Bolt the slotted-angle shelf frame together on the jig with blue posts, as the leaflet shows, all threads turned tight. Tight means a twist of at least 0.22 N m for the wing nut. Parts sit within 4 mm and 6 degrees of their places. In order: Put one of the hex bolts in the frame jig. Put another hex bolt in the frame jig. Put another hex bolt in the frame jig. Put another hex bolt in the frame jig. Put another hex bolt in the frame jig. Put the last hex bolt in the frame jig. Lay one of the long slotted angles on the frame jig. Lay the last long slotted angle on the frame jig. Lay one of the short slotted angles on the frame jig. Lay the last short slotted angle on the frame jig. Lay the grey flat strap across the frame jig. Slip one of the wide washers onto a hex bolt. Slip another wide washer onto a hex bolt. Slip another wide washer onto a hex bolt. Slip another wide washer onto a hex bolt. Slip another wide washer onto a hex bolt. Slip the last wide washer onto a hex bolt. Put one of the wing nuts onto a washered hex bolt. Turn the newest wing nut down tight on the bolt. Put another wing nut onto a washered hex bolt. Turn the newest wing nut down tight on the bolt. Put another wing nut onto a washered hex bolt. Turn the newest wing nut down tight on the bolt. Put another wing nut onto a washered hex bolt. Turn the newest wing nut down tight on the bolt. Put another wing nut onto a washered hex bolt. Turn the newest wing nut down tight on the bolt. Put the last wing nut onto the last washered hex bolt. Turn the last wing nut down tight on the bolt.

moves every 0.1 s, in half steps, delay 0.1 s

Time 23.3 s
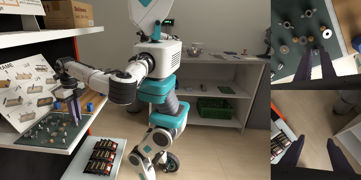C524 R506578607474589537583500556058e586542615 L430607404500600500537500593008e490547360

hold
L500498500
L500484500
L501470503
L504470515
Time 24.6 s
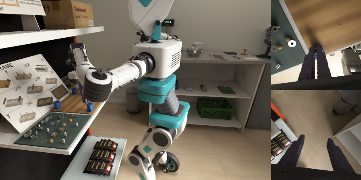C524 R506578607475589538583500556058e586542615 L436596433500600499539501592006e466548368

Re500502500 L519500603503502499500e409502571
L520500604502502501500e416496581
L520500604502502501500
L519500603501504498500
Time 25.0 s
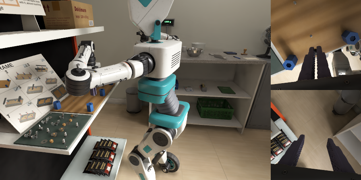C524 R506578607475589538583500556058e586542615 L440596456500600499541501591006e446549384

L518498605
L518498605502502501500
L520500604502502501500e460482605
L520500604502504501500e470470601
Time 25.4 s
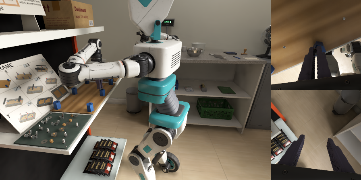C524 R506578607475589538583500556058e586542615 L444596478500600499543501590006e431549408

L519500603e479476601
L519500603503504499500e487486603
L519500603
L519498603502502501500
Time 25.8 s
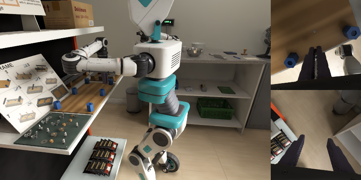C524 R506578607475589538583500556058e586542615 L448596501500600499545501589006e426544431

L518500596502502501500
L515500574
L507500548502502501500
L502500523
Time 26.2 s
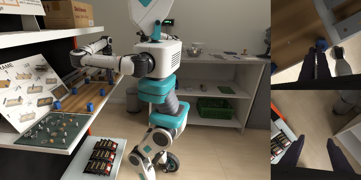C524 R506578607475589537583500556058e586542615 L452596521501600499546501589006e428543452

L501500507
L500500500503500499500
hold
hold
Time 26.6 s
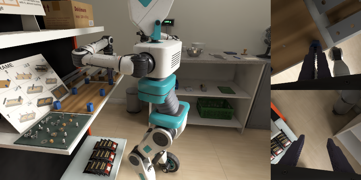C524 R506578607475589537583500556058e586542615 L453596524500600500547500588006e428542454

L500502500
L500506500
L500510500
L500512500
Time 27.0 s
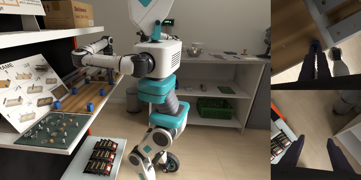C524 R506578607474589537583500556058e586542615 L453596524500600500547500588006e428543454

L500510500
L500512500
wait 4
L500510500
L499508497
L498508499
L499506502
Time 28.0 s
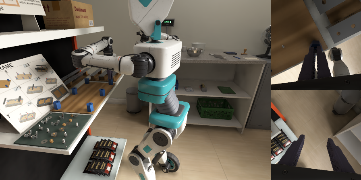C524 R506578607474589537583500556058e586542615 L453597524500600501547499588006e428543454

hold
L500508500
L502508501
L502506501
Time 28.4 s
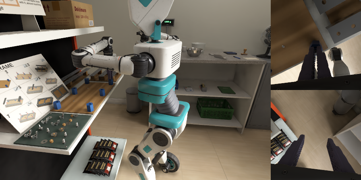C524 R506578607474589537583500556058e586542615 L453597524500600500547500588006e428543454

L503506499
L504508497
L502506496
hold
L500508496
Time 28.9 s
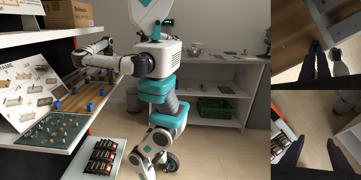C524 R506578607474589537583500556058e586542615 L453597524500600501547499588006e428543454

L497508496
L495508496
L495508497
L494508499
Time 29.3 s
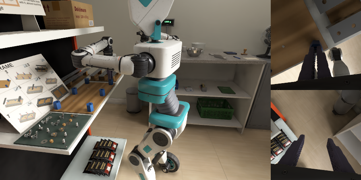C524 R506578607474589537583500556058e586542615 L453597524501600501547499588006e428544453

L495508502
L496508503
L498506504
L498504499
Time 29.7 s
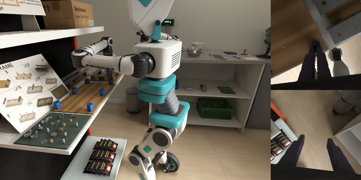C524 R506578607475589537583500556058e586542615 L452598524501600500547500588006e428544454

L498504499
hold
L498506499
L500508500
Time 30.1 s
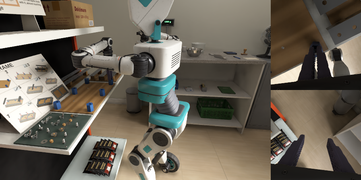C524 R506578607474589537583500556058e586542615 L452599524501600500547499588006e428544454

L500510500502500501500
hold
hold
hold
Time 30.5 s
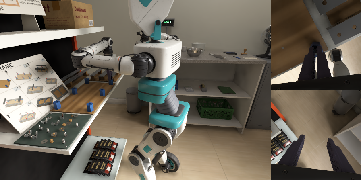C524 R506578607474589537583500556058e586542615 L452599524500600501547499588006e428544454

L500508500
L500508500500500500500
hold
L500500500
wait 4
L500500500500500500518
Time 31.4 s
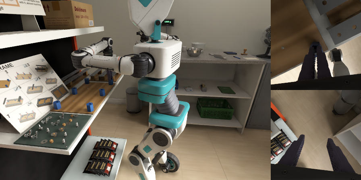C524 R506578607474589537583500556058e586542615 L452599524500600501547499588006e428544454

hold
hold
hold
L500498500
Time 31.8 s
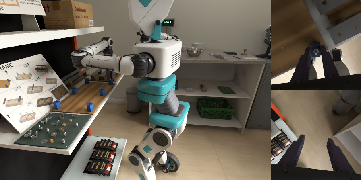C524 R506578607474589537583500556058e586542615 L452599524500600501547499588024e428544453

L500494500
L500488500
L500480500
L500478500
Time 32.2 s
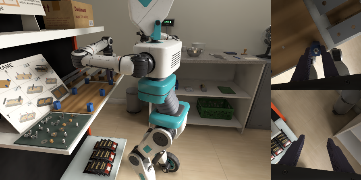C524 R506578607474589537583500556058e586542615 L452597524500600501547499588024e428544454

L500484500
L500490500
hold
hold
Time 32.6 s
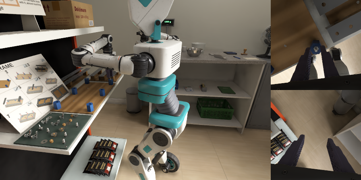C524 R506578607475589537583500556058e586542615 L452593524500600501547499588024e428542454

hold
L497502483
L494502463
L490504435
L490504412
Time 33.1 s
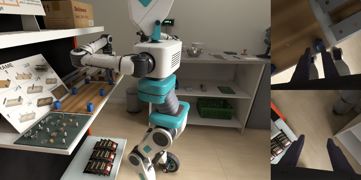C524 R506578607474589537583500556058e586542615 L451594520500600501547499588024e428542450

L487504400
L486506397
L485506399
L485506399
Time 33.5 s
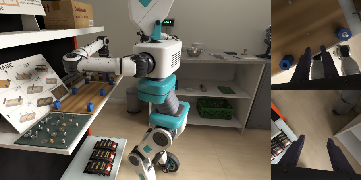C524 R506578607474589537583500557058e586542615 L449595500500600502547499588024e426545429

L486504397e530502390
L486504397
L488504398
L487506400
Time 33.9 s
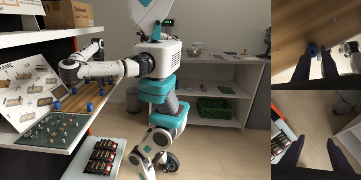C524 R506578607474589537582500557058e586542615 L445596478500600502547499588024e433547405

L485506399
L486506397
L486504397
L485504399
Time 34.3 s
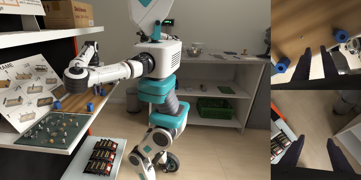C524 R506578607474589537582500557058e586542615 L442597455500600502547499588024e448549382

L485504399
L485506399
L486506397
L486506397e591502465
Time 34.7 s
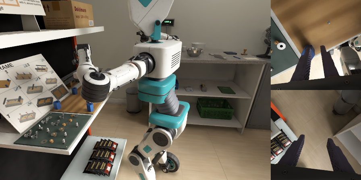C524 R506578607474589537583500556058e586542615 L439598433500600502547498588024e470548366

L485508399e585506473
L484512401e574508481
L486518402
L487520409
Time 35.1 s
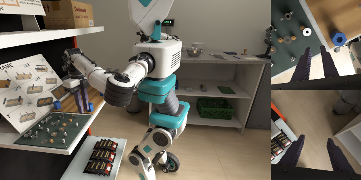C524 R506578607474589537583500556058e586542615 L436600411500600502547498588024e489549360

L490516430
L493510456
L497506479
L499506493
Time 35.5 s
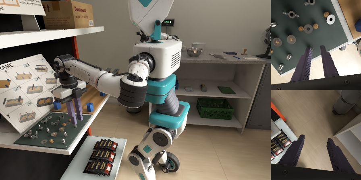C524 R506578607474589537583500556058e586542615 L434603396500600501547499588024e498549359

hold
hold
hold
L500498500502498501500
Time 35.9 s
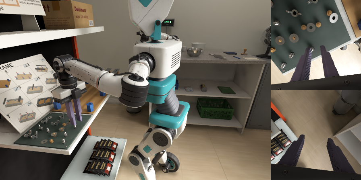C524 R506578607474589537583500556058e586542615 L434603395500600501547499588024e499549359

L498486499503494504540
L497468496505486509540
L496452494505480512540
L494448490506476514540e531488500
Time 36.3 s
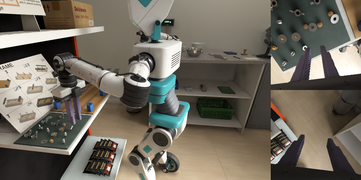C524 R506578607475589537583500556058e586542615 L433599394496600503542499591024e501549359

L491448487507474517540e536490500
L493450488505474518540e531502500
L494452490505476518540
L495464491503480513531
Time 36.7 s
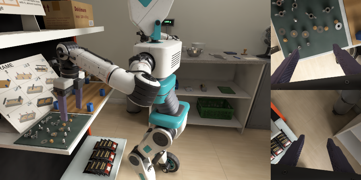C524 R506578607474589537583500556058e586542615 L432588391483598505524499597098e507548359

L496478494501488507500e515490501
L497490496500494504500
hold
hold
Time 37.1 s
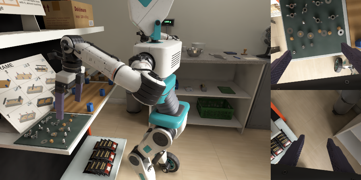C524 R506578607475589537583500556058e586542615 L431582390476597504514499599128e511547359

hold
L498510495500500496500
L495524487498500490460
L491544473496500485460
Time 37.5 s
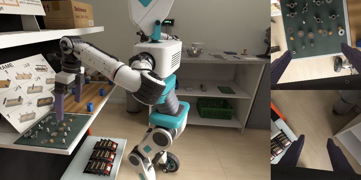C524 R506578607474589537583500556058e586542615 L431584389478597504514499599128e510547359

L487560463496500480460
L486566460496500476460
L487564463495500478460
L492548471497500483460
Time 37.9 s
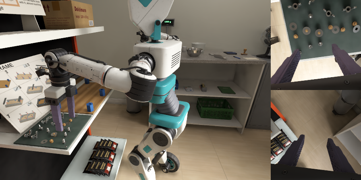C524 R506578607474589537583500556058e586542615 L428597382494600502514499599072e504544359

L495530482498500490463
L497514492
L499504497
hold
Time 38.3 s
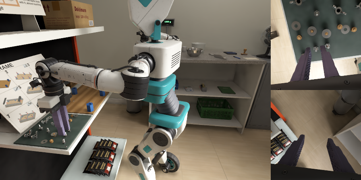C524 R506578607474589537583500556058e586542615 L427602378500600501514499599025e499543359

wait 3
L499500502
hold
L499498502
hold
L500500500
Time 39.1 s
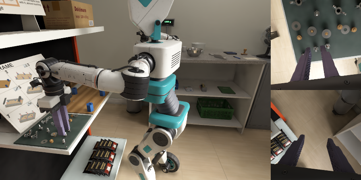C524 R506578607475589537583500556058e586542615 L427602378500600501514500599025e500543359

hold
L500504500
L500508500
L500514500e496508500
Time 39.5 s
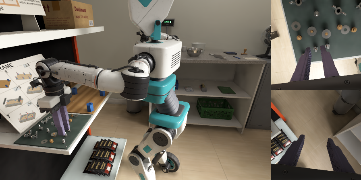C524 R506578607474589537583500556058e586542615 L427603378500600501514499599025e500543359

L500520500
L502520501
L503512499498500499500
L500506500
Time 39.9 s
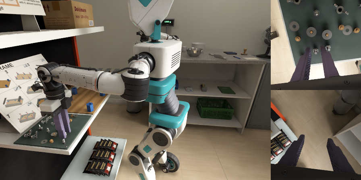C524 R506578607474589537583500556058e586542615 L427607378500600500514500599025e500544359

hold
hold
L500500500500500500476
hold
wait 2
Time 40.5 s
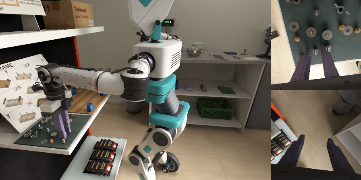C524 R506578607475589537583500556058e586542615 L427607378500600500514500599025e499544359

hold
hold
L498498499
L500476500
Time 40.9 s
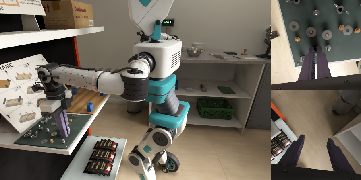C524 R506578607474589537583500556058e586542615 L427607378500600500514500599006e499544359

L499458502
L491466513
L481486531500498500500
L465496557
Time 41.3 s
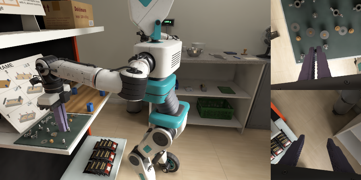C524 R506578607474589537583500556058e586542615 L426600380500600500514500599006e498544359

L454498580500496500500
L450496592
L454496593502496501500
L456496594502496501500
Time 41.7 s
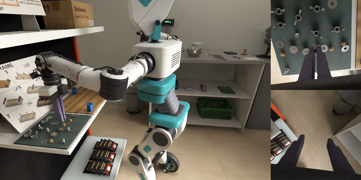C524 R506578607475589537583500556058e586542615 L416600398500600499511500599006e483545362

L459494596502496501500
L463494598500496500500
L466496597500496500500
L468496598500496500500
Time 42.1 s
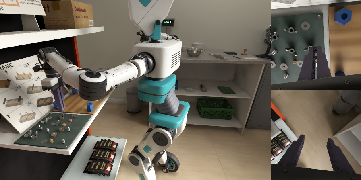C524 R506578607475589538583500556058e586542615 L408599419500600500508500600006e465548369

L471494599502494501500
L475494601
Re498500499 L479496601502496501500e436504567
L483496603500496500500
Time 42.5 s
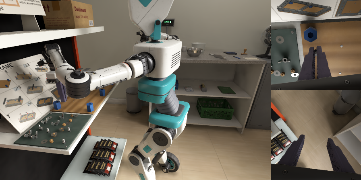C524 R506578607475589538583500556058e586542615 L402598441500600500504500600006e448552382

L485494602500496500500
L489496604500496500500
L494496604502496501500e458492577
Re500500500 L496496603502496501500e466480574
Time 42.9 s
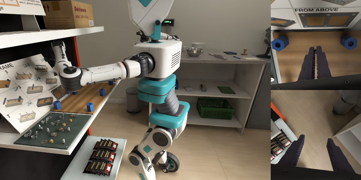C524 R506578607475589538583500556058e586542615 L399597463501600500501500600006e435553400

L497494597502496501500e472486575
L499496575e480494564
L500498549501498503500e488498539
L500500522e497500514
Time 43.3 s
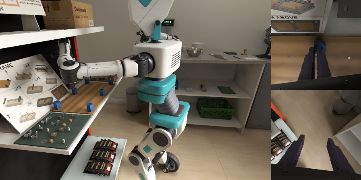C524 R506578607475589537583500556058e586542615 L399596482501600500499500600006e429550416

Le498500504
L500502500501500498500
hold
hold
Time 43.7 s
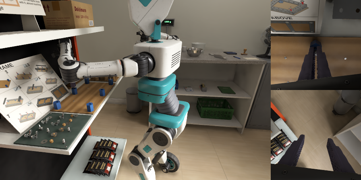C524 R506578607474589537583500556058e586542615 L399596484500600500498500600006e428550418

hold
hold
hold
L503500499
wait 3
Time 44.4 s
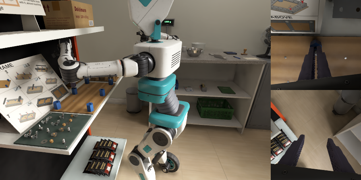C524 R506578607475589537583500556058e586542615 L399596484500600500498500600006e428550418

L498504499
L498506499
L498510499
L500512500
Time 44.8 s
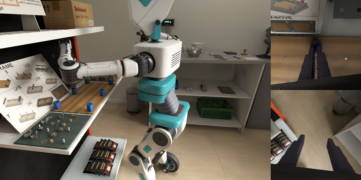C524 R506578607474589537583500556058e586542615 L399597483500600500498500600006e428550418

L500512500
L500512500
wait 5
L502510501
L501508498
L498508499
